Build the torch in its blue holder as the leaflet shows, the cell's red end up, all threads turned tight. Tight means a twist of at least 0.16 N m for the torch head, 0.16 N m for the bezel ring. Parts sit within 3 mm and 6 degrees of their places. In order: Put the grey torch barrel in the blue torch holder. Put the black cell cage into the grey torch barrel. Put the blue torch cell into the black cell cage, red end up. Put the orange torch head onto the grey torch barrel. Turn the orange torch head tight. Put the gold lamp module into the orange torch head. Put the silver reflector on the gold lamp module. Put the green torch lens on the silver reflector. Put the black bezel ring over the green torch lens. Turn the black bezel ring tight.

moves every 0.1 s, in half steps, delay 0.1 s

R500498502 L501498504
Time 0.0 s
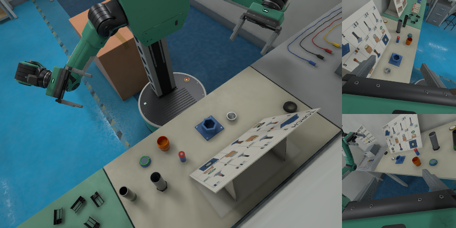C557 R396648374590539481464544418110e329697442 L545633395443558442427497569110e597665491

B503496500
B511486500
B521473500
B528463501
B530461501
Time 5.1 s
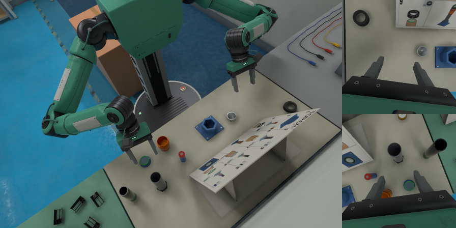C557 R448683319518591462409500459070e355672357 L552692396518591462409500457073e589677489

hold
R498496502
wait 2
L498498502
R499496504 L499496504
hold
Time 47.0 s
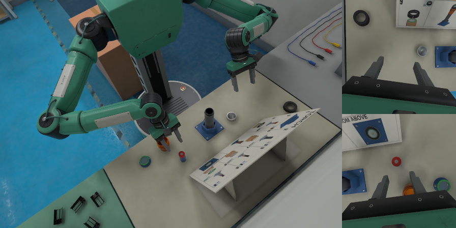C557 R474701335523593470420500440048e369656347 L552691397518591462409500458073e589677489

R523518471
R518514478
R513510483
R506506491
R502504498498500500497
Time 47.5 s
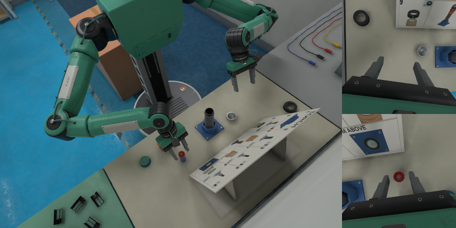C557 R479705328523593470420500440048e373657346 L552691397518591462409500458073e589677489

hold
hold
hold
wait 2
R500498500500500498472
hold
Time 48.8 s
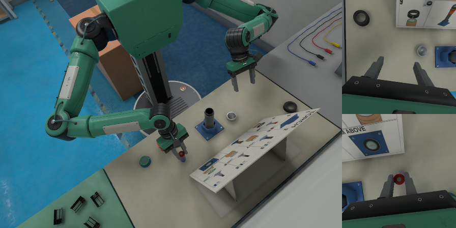C557 R479706328523592470420500440025e373658346 L552691397518591462409500458073e589677489

R494454520500496500500
R490442539500492500500
R492432561500488500500e495472495
R495426577500486500500e503470493
R509428584500484500500e518470490
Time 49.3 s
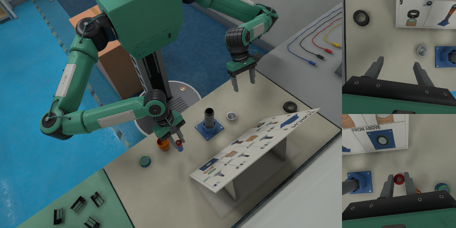C557 R478692337525592471424500435025e372653345 L552691397518591462409500458073e589677489

R524430587500482500500
R538432586500482500500
R548436584500484500500
R559442580500484500500
R568448574500484500500
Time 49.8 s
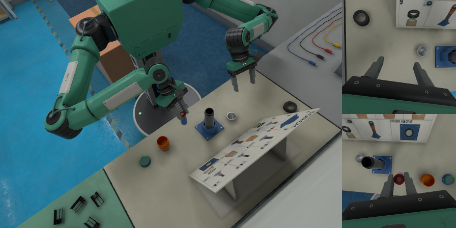C557 R488673361529592475436500423025e387644342 L552691397518591462409500458073e589677489

R574458562500484500500
R574468550500486500500
R555482532500490500500
R532490518500494498500
R514496507
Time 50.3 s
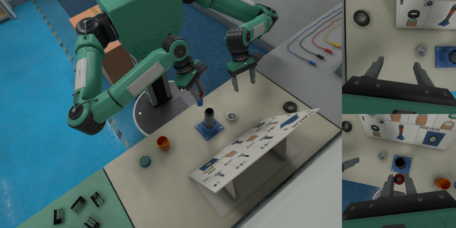C557 R504667372531592478444499417025e407641342 L552691397518591462409500458073e589677489

R505496505500498500500
R502496502
hold
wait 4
R496500501
hold
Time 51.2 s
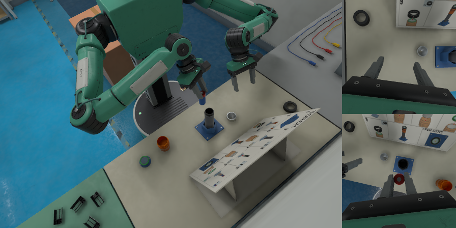C557 R505666372532592478445499417025e408640342 L552691397518591462409500458073e589677489

hold
hold
R503498493
R509500484500500498500
R517504472
R523506465
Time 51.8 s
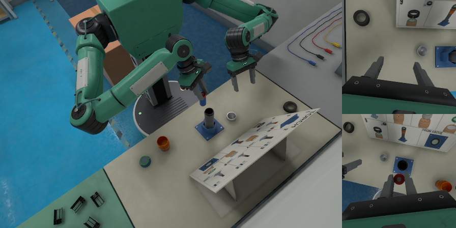C557 R506667370532592479445500417025e408641342 L552691397518591462409500458073e589677489

R522504467
R514502479
R504504491
R500506498
R498506500
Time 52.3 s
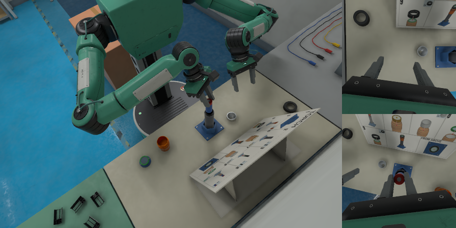C557 R511669364532592478445500417025e409642343 L552691397518591462409500458073e589677489

R498508500
R498510502
R498510502
hold
hold
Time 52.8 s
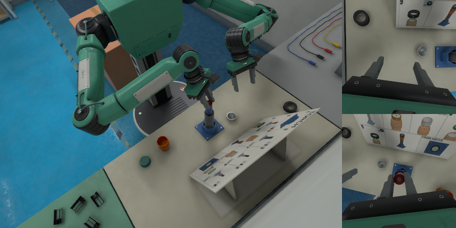C557 R511672364532592478445500417025e409643343 L552691397518591462409500458073e589677489

hold
R498506500
R498518500
R496534501e494514501
R496540501
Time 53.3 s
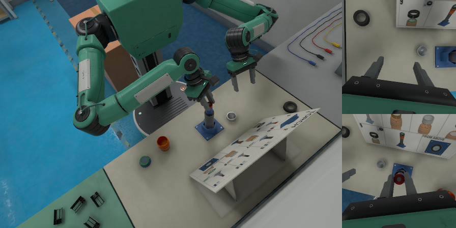C557 R511676364532592478445500417025e408645343 L552691397518591462409500458073e589677489

R498536500
R498526502
R498514500
R498508500
hold
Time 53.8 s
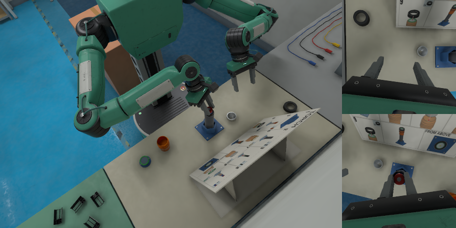C557 R511682364532592478445500417025e407648343 L552691397518591462409500458073e589677489

hold
hold
R498498502500500500520
hold
hold
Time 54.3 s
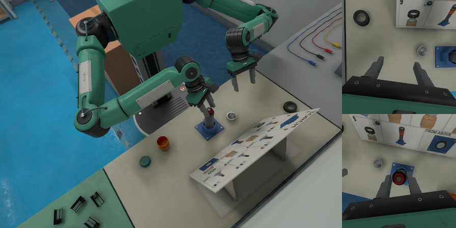C557 R511683364532592478445500417045e407649343 L552691397518591462409500458073e589677489

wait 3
R496484501
R494470501500500500503
R481462498503500504500
R462466493505500505510
R432478485506500509500
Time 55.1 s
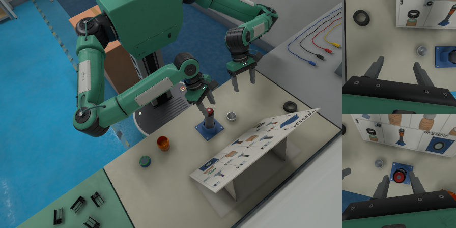C557 R508677363531593480445500417055e405645342 L552691397518591462409500458073e589677489

R406496478509498514506
R391514475511498516500
R387528476511500516507
R387538476511500516500
R391542477510498518507
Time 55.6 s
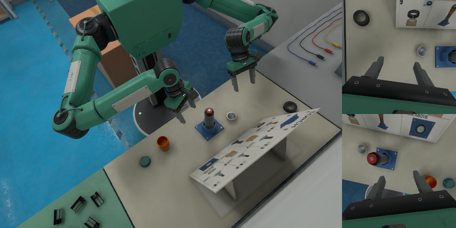C557 R484680357519597488446500416068e382646343 L552691397518591462409500458073e589677489

R396550478510498518500
R400554480512500518506
R408556480511500516500e427508521
R419554482509500514500e441506520
R443540489506500511500e460504514
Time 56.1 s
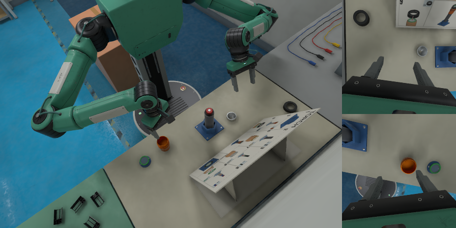C557 R458693351504600498446500416081e361649348 L552691397518591462409500458073e589677489

R468524494
R485512497501500504500
R492506500500500502503
hold
hold
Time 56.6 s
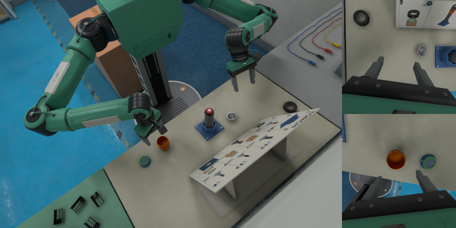C557 R451699349500600500446500416084e358649349 L552691397518591462409500458073e589677489

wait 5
R500498502
hold
R500498502
hold
hold
R504506499500500500497
R510516498500500500494
R517532494
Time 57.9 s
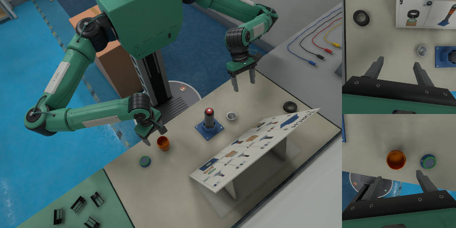C557 R452700349500600500446500416078e359650349 L552691397518591462409500458073e589677489

R522542489500500500497
R522544487
R520540490
R514530491
R511522494
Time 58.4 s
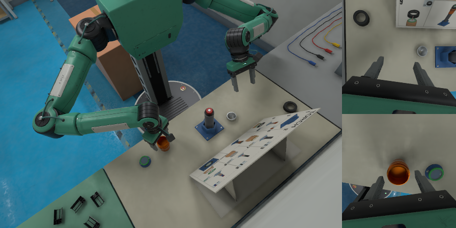C557 R457710346500600500446500416075e364655348 L552691397518591462409500458073e589677489

R506514499
R500508502500500500497
R498502500498500500497
hold
hold
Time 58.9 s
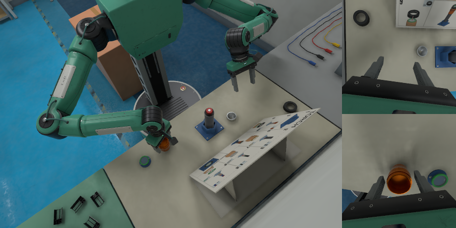C557 R459713345500600500446500416072e365656348 L552691397518591462409500458073e589677489

hold
hold
hold
R498498502500500500472
hold
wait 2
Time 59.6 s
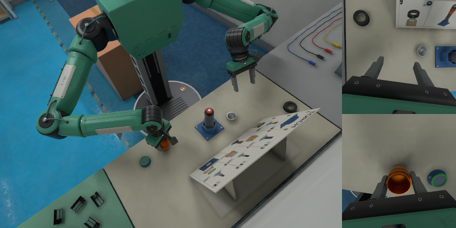C557 R458713345500600500446500416053e365656348 L552691397518591462409500458073e589677489

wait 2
R500486502
R500472502500496500500
R509454506500488500500
R520442510500480500500
R536434515500472500500
R545434519500466500500
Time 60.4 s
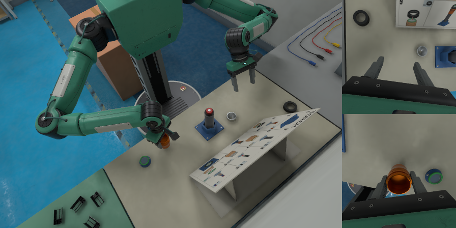C557 R461703347500600500455500411053e369652346 L552691397518591462409500458073e589677489

R551436522500464500500
R556438523500464500500
R558440523500464500500
R558444523500464500500
R560446524500464498500
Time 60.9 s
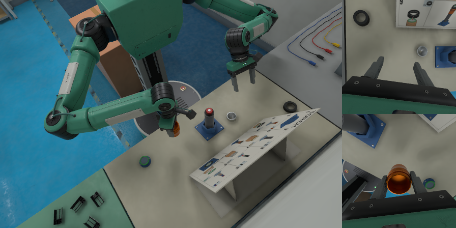C557 R474689351500600500483500401053e382647343 L552691397518591462409500457073e589677489

R562448526500464498500
R562450526500464500500e573460495
R564454526500464500500e571442498
R562462524500466498500e564452501
R554470524500470498500e560470504
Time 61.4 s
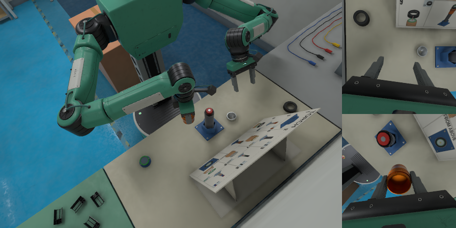C557 R492676358500600500519500402053e403635342 L552691397518591462409500457073e589677489

R538480517500480498500e546486505
R522488510500488500500
R509492504
R503496504500496498500
hold
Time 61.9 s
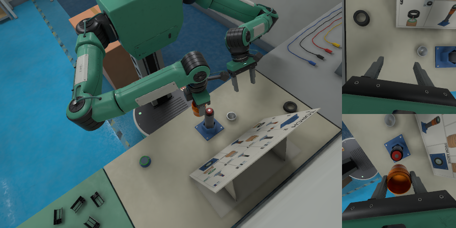C557 R500672361500600500532500405053e410633342 L552691397518591462409500458073e589677489

R498498500500500500500
hold
R498498502
hold
hold
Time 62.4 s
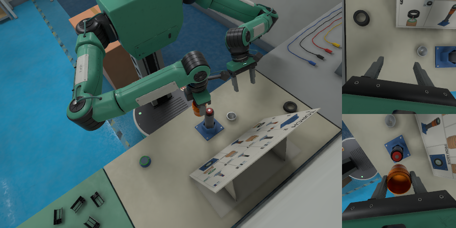C557 R500672362500600500533500406053e410633342 L552691397518591462409500458073e589677489

R496496501
hold
R496498501
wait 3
R507500505
R518502507
